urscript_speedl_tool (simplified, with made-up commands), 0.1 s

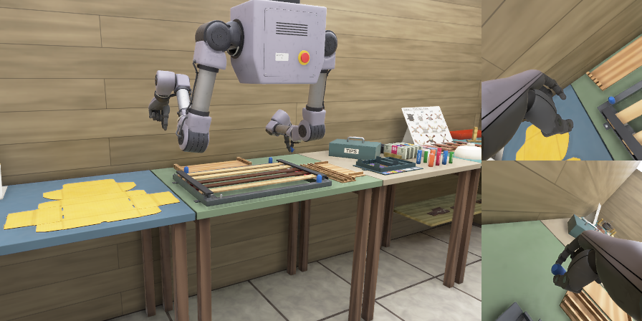R 277 366 1921, 9 98 15, 66 -17 73, 8, tips 13 29 124, 22 60 126, 5 44 63, -12 42 56, -28 39 51. L -335 203 1555, 0 100 0, 46 0 -89, 26, tips 15 -18 124, 23 -75 125, 5 -43 74, -11 -40 66, -27 -38 59. Base. Camera 462, 0 22 98, 100 0 0

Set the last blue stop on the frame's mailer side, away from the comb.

right: speedl(in_tool([0.045, -0.053, -0.005, 0.08, 0.60, 0.28]), a=5)
right: rq_move(255)
right: set_thumb([0.021, 0.005, -0.001])
right: set_index([0.000, 0.000, 0.000])
right: set_middle([0.000, 0.009, -0.010])
right: set_ring([-0.002, 0.018, -0.014])
right: set_little([-0.002, 0.009, 0.001])
left: speedl(in_tool([0.000, 0.000, 0.000, 0.00, 0.00, 0.00]), a=5)
left: rq_move(186)
left: set_thumb([0.000, 0.000, 0.000])
left: set_index([0.000, 0.000, 0.000])
left: set_middle([0.000, 0.000, 0.000])
left: set_ring([0.000, 0.000, 0.000])
left: set_little([0.000, 0.000, 0.000])
set_base([0.000, 0.000, 0.00])
